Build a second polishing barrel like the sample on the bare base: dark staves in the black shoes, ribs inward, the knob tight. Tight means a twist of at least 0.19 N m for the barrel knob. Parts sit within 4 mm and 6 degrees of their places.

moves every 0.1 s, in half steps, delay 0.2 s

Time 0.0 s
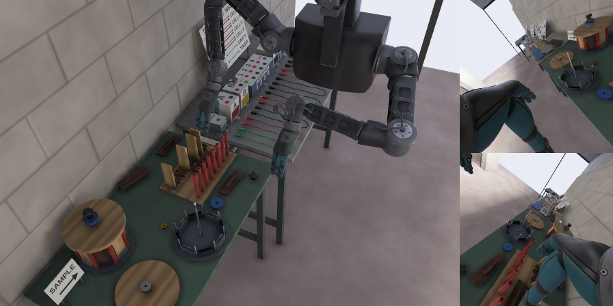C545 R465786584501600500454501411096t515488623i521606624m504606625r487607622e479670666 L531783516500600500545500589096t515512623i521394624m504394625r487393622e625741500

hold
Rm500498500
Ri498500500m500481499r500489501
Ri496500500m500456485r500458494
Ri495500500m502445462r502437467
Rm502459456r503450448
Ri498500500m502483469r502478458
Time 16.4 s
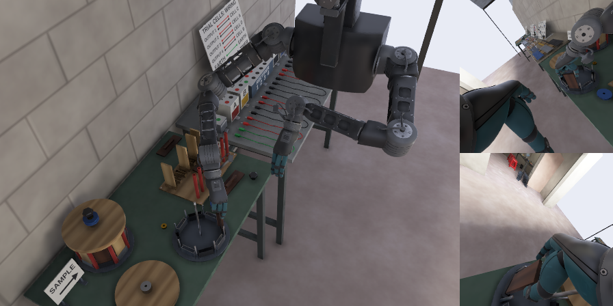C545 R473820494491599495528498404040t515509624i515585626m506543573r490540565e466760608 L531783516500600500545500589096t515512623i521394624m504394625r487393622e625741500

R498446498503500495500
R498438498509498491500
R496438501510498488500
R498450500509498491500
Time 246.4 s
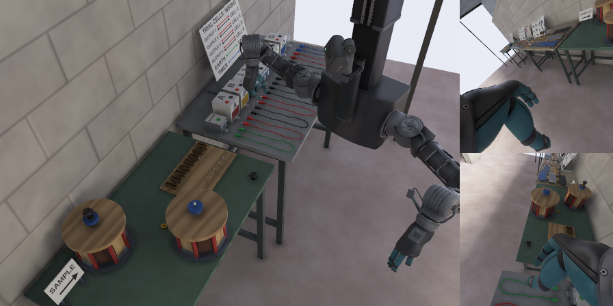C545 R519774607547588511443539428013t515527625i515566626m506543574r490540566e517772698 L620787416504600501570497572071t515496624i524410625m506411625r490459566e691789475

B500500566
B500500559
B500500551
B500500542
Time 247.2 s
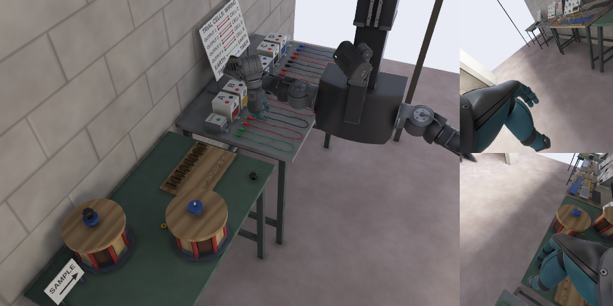C545 R522774575541588525468539414013t515527625i515566626m506543574r490540566e490772659 L677787425503600502544497590071t515496624i524410625m506411625r490459566e728789506

B499489500
B498475499
B497460500
B496448500
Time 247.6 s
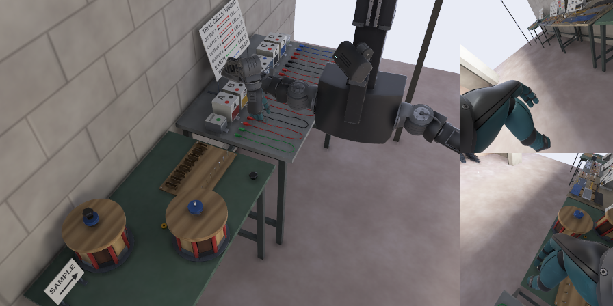C545 R521774574541588525470539413013t515527625i515566626m506543574r490540566e488772657 L679787426504600502543497590071t515496624i524410625m506411625r490459566e729789509

B496440500
B496437500
B495438500
B495443500
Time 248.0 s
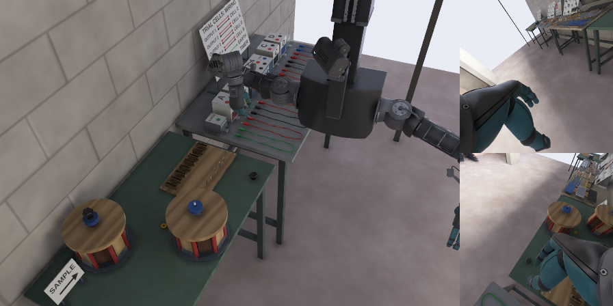C545 R504774583541588525469539413013t515527625i515566626m506543574r490540566e471772666 L661787436504600502543497590071t515496624i524410625m506411625r490459566e711789518

B497452500
B498464500
B498480500
hold
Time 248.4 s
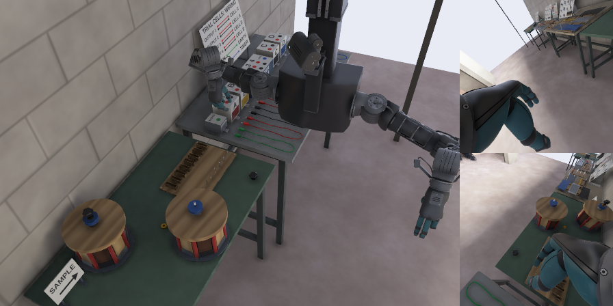C545 R480774595541588525469539413013t515527625i515566626m506543574r490540566e450772676 L638788448504600502543497590071t515496624i524410625m506411625r490459566e690789528

hold
hold
hold
hold
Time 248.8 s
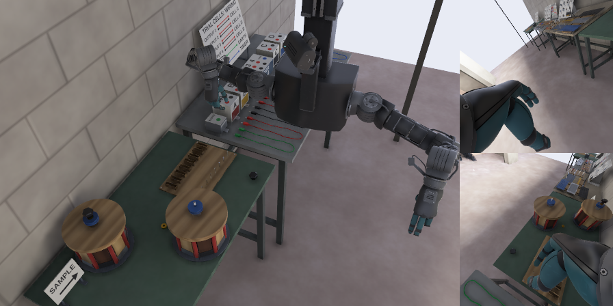C545 R478774596541588525469539413013t515527625i515566626m506543574r490540566e445772679 L636787449504600502543497590071t515496624i524410625m506411625r490459566e686789531

hold
hold
hold
hold
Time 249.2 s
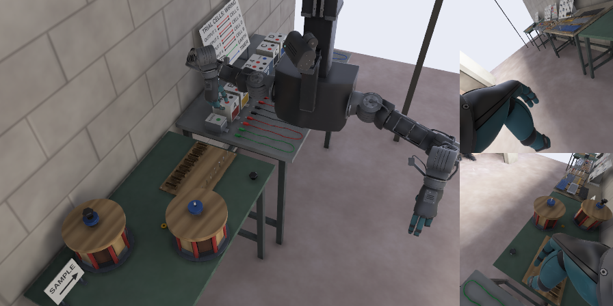C545 R478774596541588525469539413013t515527625i515566626m506543574r490540566e446772679 L636787449504600502543497590071t515496624i524410625m506411625r490459566e686789531

hold
hold
Rt499497501i499505501
Rt499486502i499517502
Rt499472501i499528501
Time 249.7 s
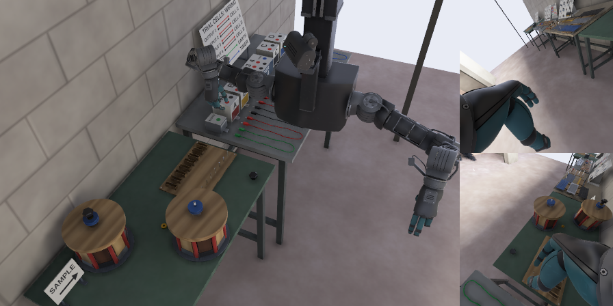C545 R478774596541588525469539413013t515527625i515566626m506543574r490540566e445772679 L636787449504600502543497590071t515496624i524410625m506411625r490459566e686789531

Rt500468498i500529498
Rt501475496i501522496
hold
hold
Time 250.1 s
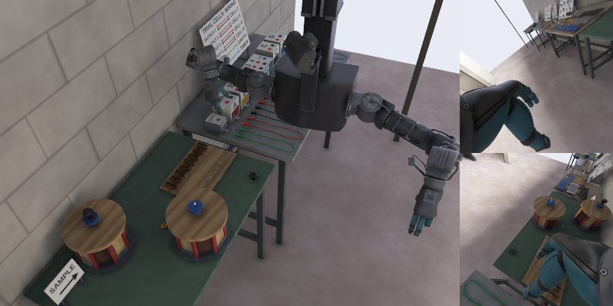C545 R478774596541588525469539413053t514501626i514594627m506543574r490540566e445772679 L636787449504600502543497590071t515496624i524410625m506411625r490459566e686789531

hold
hold
R486494490t500508501i500496501
R471490480498496502500t500516501i500489502
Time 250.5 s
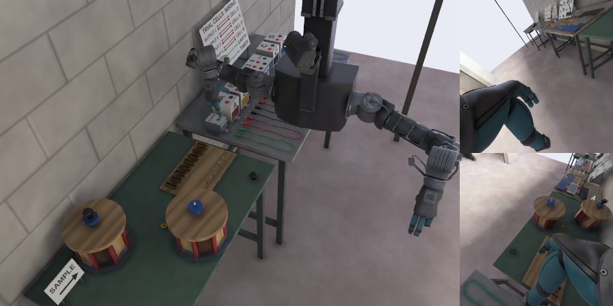C545 R478774596541588525469539413071t515488623i515605624m506543574r490540566e445772679 L636787449504600502543497590071t515496624i524410625m506411625r490459566e686789531

R448506463497494505500t500516497i500488501
R432532451497490507500t500513492i500487495
R421554443495488507500t501513483i500489490
R416564439493486509500i501487483
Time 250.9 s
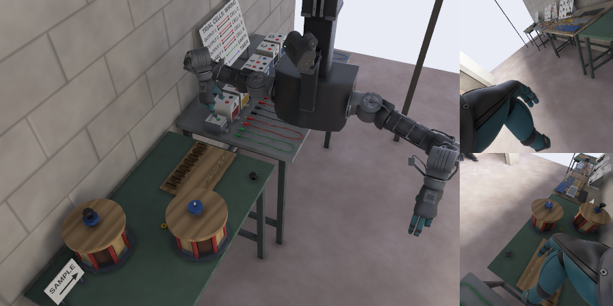C545 R471774591538589525471537412049t515505623i515593625m506543574r490540566e443773675 L635787449504600502543497590071t515496624i524410625m506411625r490459566e686789531

R416568433492486511500t500510490i501489487
R419570429492484513500t500504497i501495493
R422570424490482514500t500504499i500497498
R428570422490480512500t499500500
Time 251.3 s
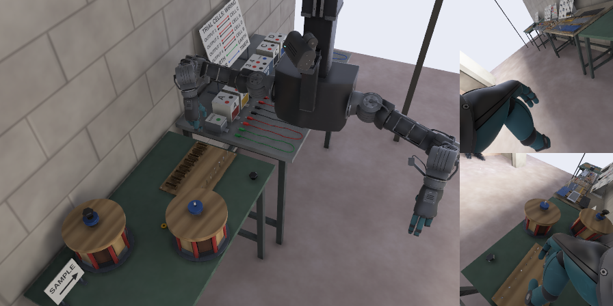C545 R456785580532591525477533408029t516516607i516577609m506543574r490540566e441775671 L636787449504600502543497590071t515496624i524410625m506411625r490459566e686789531

R432570419488480512500t500502500i500496499m500500499r500500499
R433572417488480512500t500499500i500499500m500500501r500500501
R437572414488482512500t500502499i500497499m500500499r500500499
R441572414488482512500t500500499i500499500m500500501r500500501
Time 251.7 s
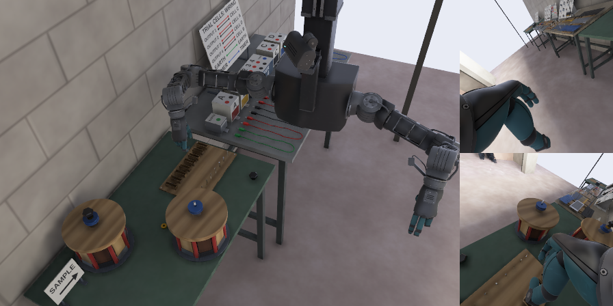C545 R439801562521596521489524403024t516520606i517573607m506543573r490540565e437781661 L636787449504600502543497590071t515496624i524410625m506411625r490459566e686789531

R443570411486480512500t500503500i500497500m500500499r500500499
R444570409486480512500t501500501i500501501m500500501r500500501e496538430
R450572404485480510500
R453570402487482510500t500499500
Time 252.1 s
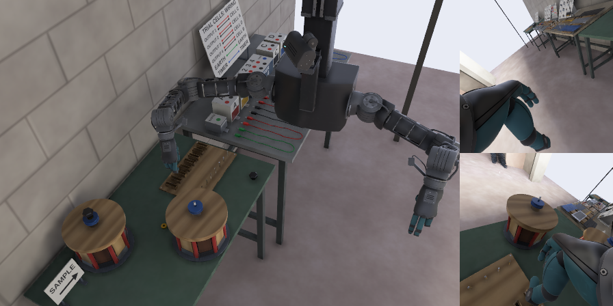C545 R428814546512598516500516401022t516521606i517572607m506543574r490540566e434790647 L636787449504600502543497590071t515496624i524410625m506411625r490459566e686789531

R459570401487484508500
R463568398487484508500
R467570398487486508500
R471570399489488508500
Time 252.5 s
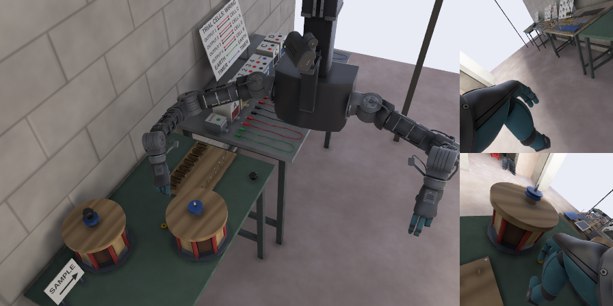C545 R418828527505599509512508401023t517521606i517573608m506543574r490540566e435798630 L636787449504600502543497590071t515496624i524410625m506411625r490459566e686789531

R475570413491490505500
R481564428494492503500
R487554455496496503500
R493540479
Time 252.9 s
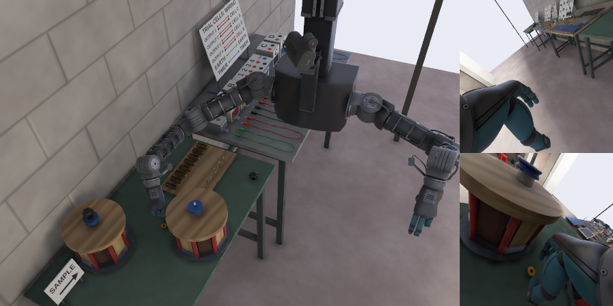C545 R411844505501600501521501402023t516521606i517573608m506543574r490540566e442803609 L636787449504600502543497590071t515496624i524410625m506411625r490459566e686789531

R495524497
hold
hold
hold
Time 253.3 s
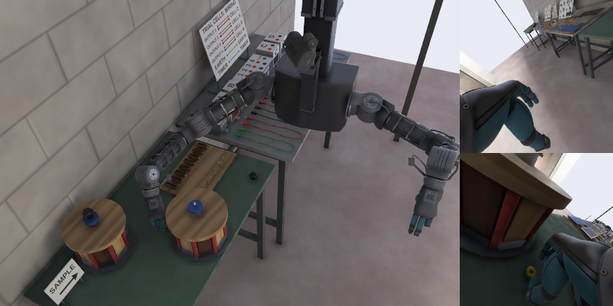C545 R410851501501600500522500403023t516521606i517573608m506543574r490540566e446805601 L636787449504600502543497590071t515496624i524410625m506411625r490459566e686789531

hold
R500514500
R500526498
R502534498
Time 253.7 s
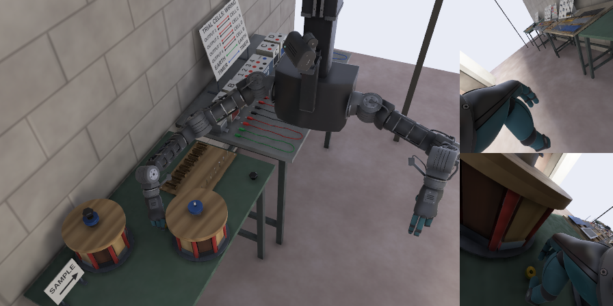C545 R410851501500600500522500402023t516521606i517573608m506543574r490540566e446805601 L636787449504600502543497590071t515496624i524410625m506411625r490459566e686789531

R502530498
R500524498498500502500
R500516498
R500510500
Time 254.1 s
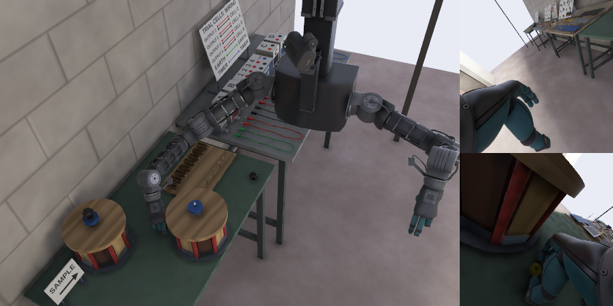C545 R410858501500600500522500402023t516521606i517573608m506543574r490540566e447807600 L636787449504600502543497590071t515496624i524410625m506411625r490459566e686789531

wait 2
Ri499502501
Rt501505500i500496501
R500502502
hold
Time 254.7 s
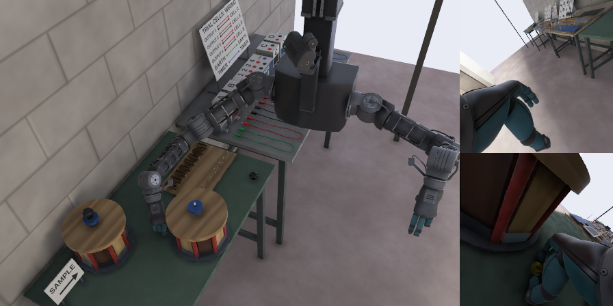C545 R410859500500600499522499403022t516521606i517572607m506543574r490540566e447808600 L635787449504600502543497590071t515496624i524410625m506411625r490459566e686789531

Rt500502500i500495500
Ri501495500
Rt500502500
Rt500503500i500496500
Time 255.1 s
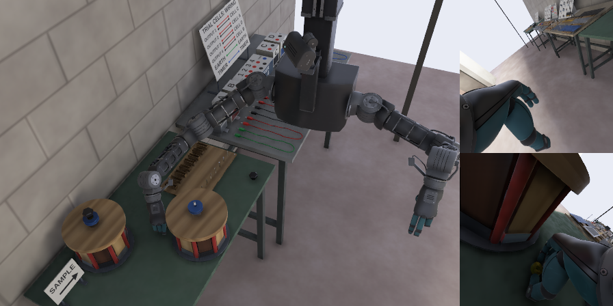C545 R410859500500600499522499403015t517526606i517568607m506543574r490540566e447808600 L636787449504600502543497590071t515496624i524410625m506411625r490459566e686789531

Rt500503500i500496500
Rt500503500i500496501
Rt500500499i500499500
Rt501502499i501498499m500500498r500500498
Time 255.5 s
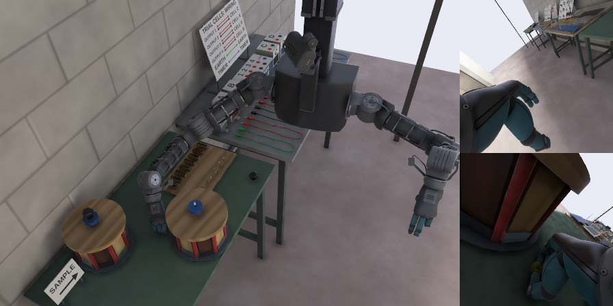C545 R410859500500600499522500403011t517528606i518563607m506543574r490540566e447808601 L636787449504600502543497590071t515496624i524410625m506411625r490459566e686789531

R500498502t501505498i501496498m500500497r500500497
R500474500i501495498m500500497r500500497
R502444500t500506498i501493497m500500497r500500497
R502410498m500500497r500500497e483462507
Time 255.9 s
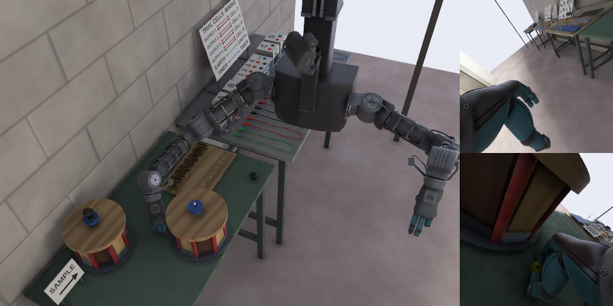C545 R410859500500600499522500403010t517529606i518563607m507543573r490540565e447808601 L636787449504600502543497590071t515496624i524410625m506411625r490459566e686789531

R500388498m500500497r500500497
R502374498m500500497r500500497
R506370499m500500497r500501497
R510368499
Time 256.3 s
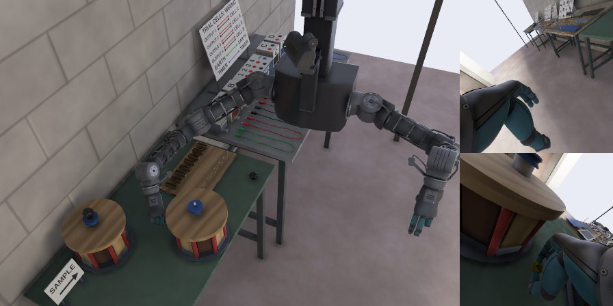C545 R411843500499600499522500403009t518530606i518563608m507543569r490540561e445802602 L636787449504600502543497590071t515496624i524410625m506411625r490459566e686789531

R514370496m500500497r500501498
R521384493
R532402487
R556430480m500501499r500501499
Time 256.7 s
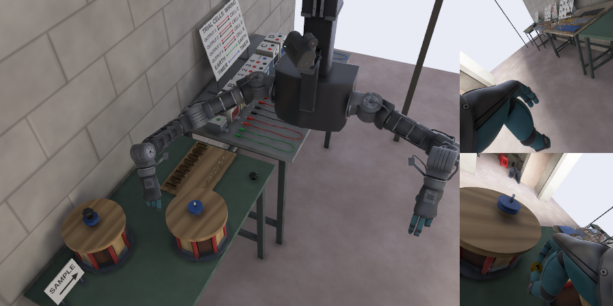C545 R412816500499600499522500403008t518530606i518563608m507543565r490541558e444791600 L636787449504600502543497590071t515496624i524410625m506411625r490459566e686789531

R581452472e504486489
R602464467e504492489
R610460464
R608464464
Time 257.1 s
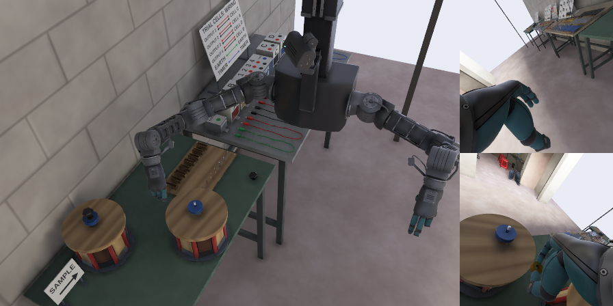C545 R423801496499600500522500402009t518530606i518563608m507544563r490542556e445786596 L635787449504600502543497590071t515496624i524410625m506411625r490459566e686789531

R596470466
R569498476
R544522485
R520534495
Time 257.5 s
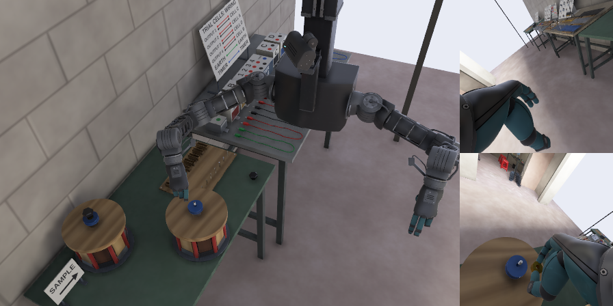C545 R442794490499600500522500402009t518530606i518563608m507544563r490543556e448784592 L636787449504600502543497590071t515496624i524410625m506411625r490459566e686789531

R508526499
R500514498500500498500
hold
R500502500
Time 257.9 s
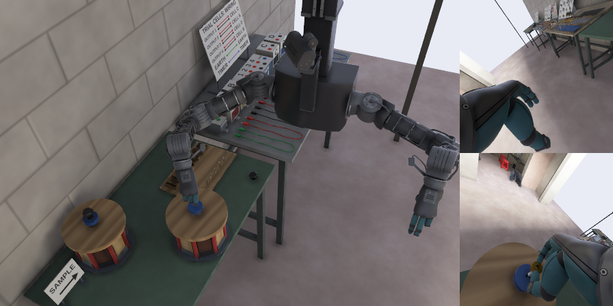C545 R450798488499600500522500402009t518530606i518563608m507544563r490543556e448788592 L636787449504600502543497590071t515496624i524410625m506411625r490459566e686789531

hold
hold
hold
R498502500
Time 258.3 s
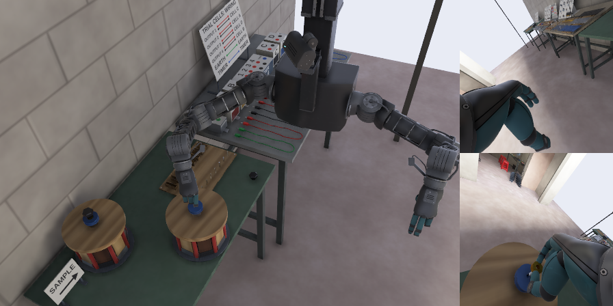C545 R450799487500600500522500403009t518530606i518563608m507544563r490543556e448788592 L636787449504600502543497590071t515496624i524410625m506411625r490459566e686789531

R496504501496500501500
R494504501
R496504501496500501500
R498506500
R500510500
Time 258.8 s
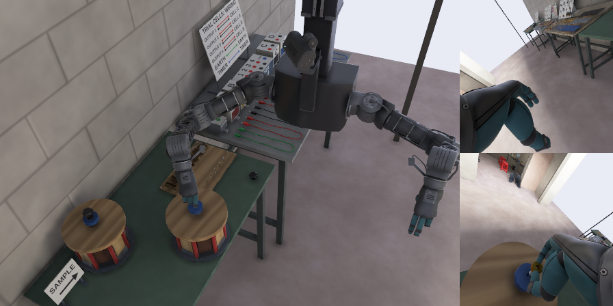C545 R450800487500600498522498403009t518530606i518563608m507544563r490543556e448789593 L636787449504600502543497590071t515496624i524410625m506411625r490459566e686789531

R500512500
R500512500
R500514500
R500512500
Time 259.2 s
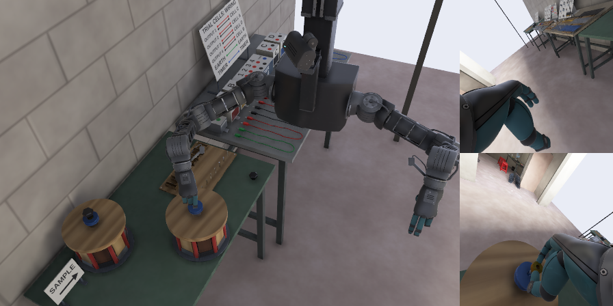C545 R449801487500600497522497403009t518530606i518563608m507544563r490543556e447790593 L636787449504600502543497590071t515496624i524410625m506411625r490459566e686789531

R500508500t499504498i501492496m500501499r500501499
hold
hold
hold
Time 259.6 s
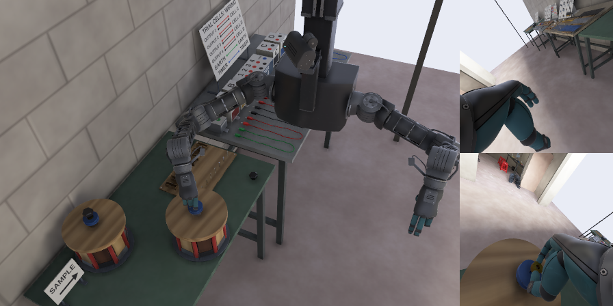C545 R449804487500600497522497403009t518530606i518563608m507545563r490543556e447791594 L636787449504600502543497590071t515496624i524410625m506411625r490459566e686789531

R500510500
R500518500
R500524500
R500520500
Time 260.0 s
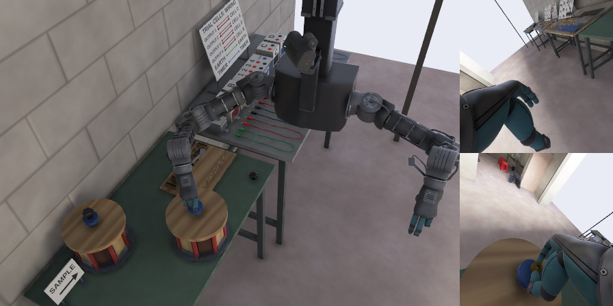C545 R449804487500600497522497403009t518530606i518563608m507545562r490543555e447792594 L636787449504600502543497590071t515496624i524410625m506411625r490459566e686789531

R500512500
hold
hold
Rt499502499i501496498
Rt500500501i500499500
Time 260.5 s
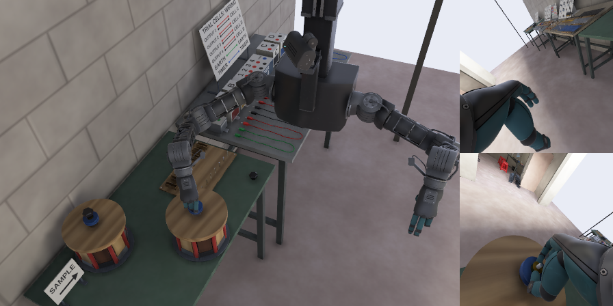C545 R449808487500600497522497403009t518530606i518563608m507545562r490543555e447794595 L636787449504600502543497590071t515496624i524410625m506411625r490459566e686789531

Rt500498500i500502500
Rt500495501i500504500
Rt499490500i499510499m500499503r500499503
Rt499490501i499511500m500499506r500499505
Rt499490501i499506500r500499505
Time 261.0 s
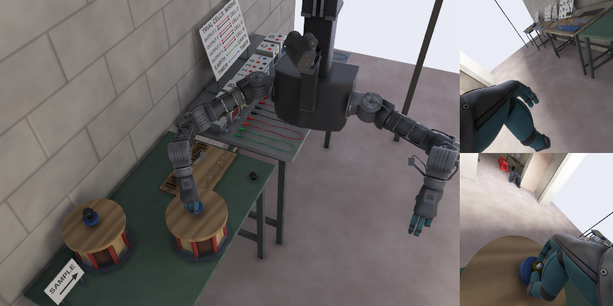C545 R449808487500600497522497403011t518529606i518564608m507545562r490543555e447794595 L636787449504600502543497590071t515496624i524410625m506411625r490459566e686789531

Rt499493500m500500506r500499505
Ri500499500m500500506r500499505
Rt499500500i500499500m500499505r500498505
R500492500t500505499i500497499m500499501r500499502
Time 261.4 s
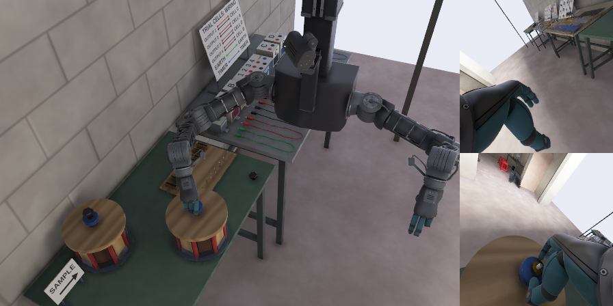C545 R449808487500600497522497403026t516518607i517574607m507544569r490542561e447793595 L636787449504600502543497590071t515496624i524410625m506411625r490459566e686789531

R500468500t501508499i501495499m500500497r500500497e501478492
R500446500t501507499i501495499m500500497r500500497e501466490
R500436500t500499501i499502501m500500502r500500502
R500450500i499504501
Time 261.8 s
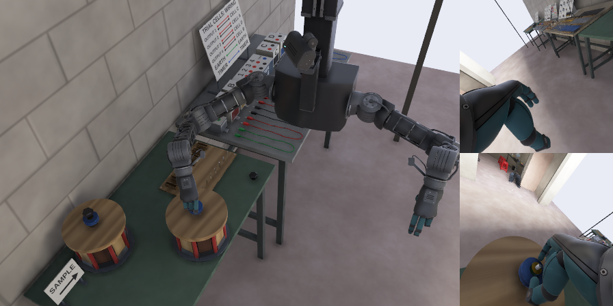C545 R450806487500600497522498403021t516522606i517571607m507543572r490541564e447792594 L636787449504600502543497590071t515496624i524410625m506411625r490459566e686789531

R502472500r500500503
Rt500498500
R500500500
hold
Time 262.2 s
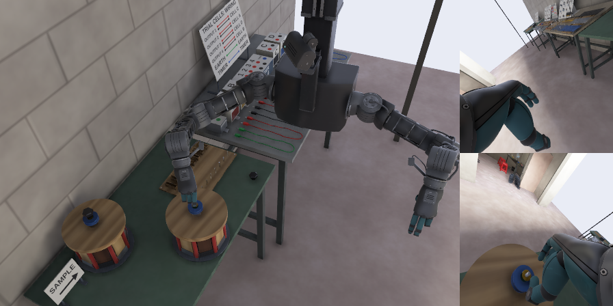C545 R449796487500600497522497403022t516521607i517573607m507543574r490540566e448787592 L635787449504600502543497590071t515496624i524410625m506411625r490459566e686789531

Rt500499501i500501502m500500501
Rt501495509i500508511m499501512
Rt502485516i502520517m498513534
Rt498476515i506527513m499544547
Rt497476507i505522504m501557536
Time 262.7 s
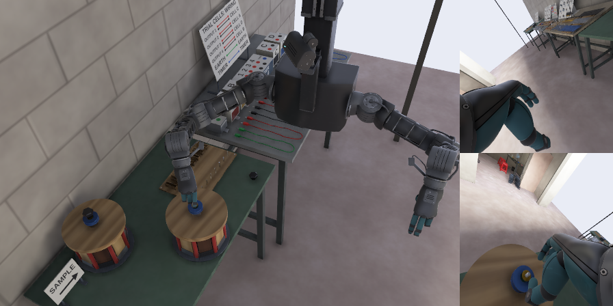C545 R449796487500600497522497403029t517517612i516579616m506543582r490540566e448787592 L636787449504600502543497590071t515496624i524410625m506411625r490459566e686789531

Rt501482501i505511500m502549515
Rt500491499m501522502
Rm500509499
Ri501500500m500503500
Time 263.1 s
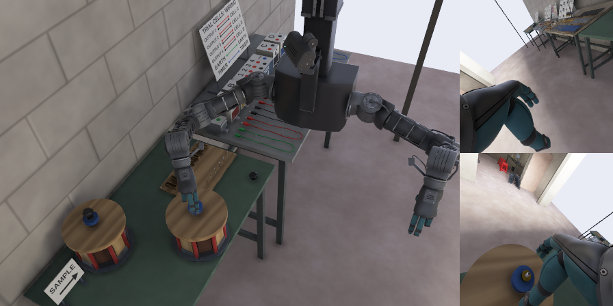C545 R449796487500600497522497403096t517489623i522606624m506602626r490540566e448787592 L636787449504600502543497590071t515496624i524410625m506411625r490459566e686789531

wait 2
R500498502500498500500t499502501i500498501m500499500
R510490513500494500500t499516501i500485501m500488500
R520484529500488500500
R540502553500476500500t500512501i500489500m500488500
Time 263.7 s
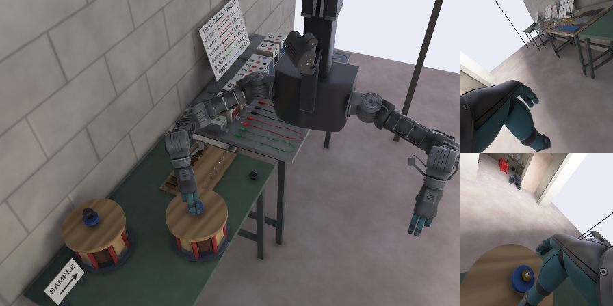C545 R450796488500600497523497403096t515489623i524604625m506605625r490540566e448787592 L636787449504600502543497590071t515496624i524410625m506411625r490459566e686789531

R555526573502464500500i500490500m500488500
R566548589502450500500t501502499i500488500m500488500
R570556595502438500500t500501498m500488500
R570560595502432500500t500506499m500495500e482538557
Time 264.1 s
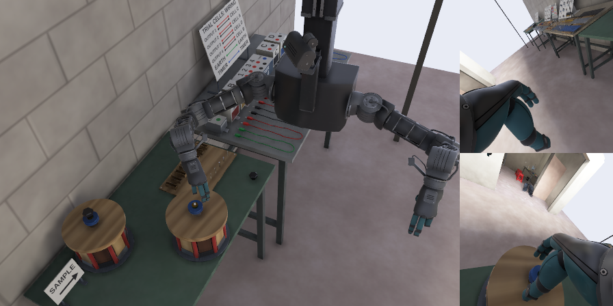C545 R458797499500600497541498409068t515505626i524586626m506588625r490540566e444790599 L636787449504600502543497590071t515496624i524410625m506411625r490459566e686789531

R570558593504428499500t500509500m500496500e489532546
R568556591504426499500t500500499i500498500e493530537
R568556589502426500500t501507500i500494500m500493499r500500498e496530531
R568554589502426500500t500502500i500499500m500498500r500499500e498528529
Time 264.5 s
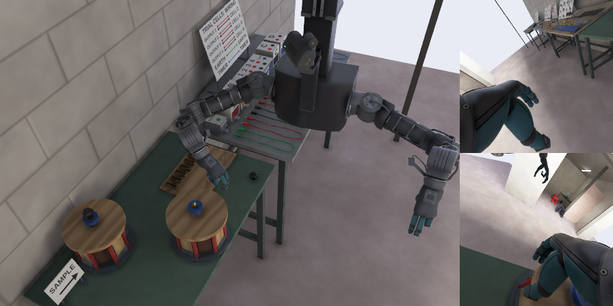C545 R472809519500600498579499438053t515511625i524579625m506580626r490540566e440798611 L636787449504600502543497590071t515496624i524410625m506411625r490459566e686789531

R568556591504426499500t501513499i500496499m500496499r500500498e501526522
R570558593504426499500t500501500i500503500m500503500r500500501
R572560593502428500500i500503500m500503500
R572560595502434500500t499496500
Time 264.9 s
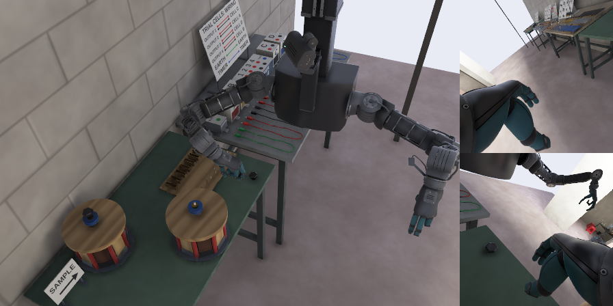C545 R484819535500600499598500479045t515515624i524576625m506576625r490540565e439804617 L636787449504600502543497590071t515496624i524410625m506411625r490459566e686789531

R570560595502440500500
R563564584502452500500
R552562569502466500500
R532554542502482500500
